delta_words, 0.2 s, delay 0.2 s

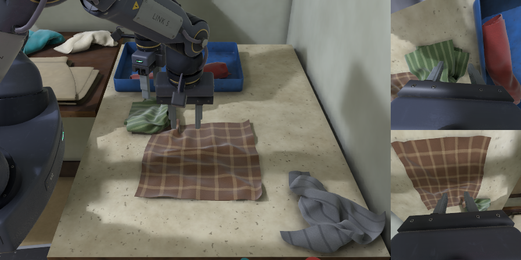R -20 493 705, 0 98 19, -100 0 0, 40. L -118 555 957, 0 100 0, 35 0 94, 60. Base. Camera 611, 0 59 81, 100 0 0

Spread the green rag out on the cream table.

R right 0 L left 2 down 23 near 5
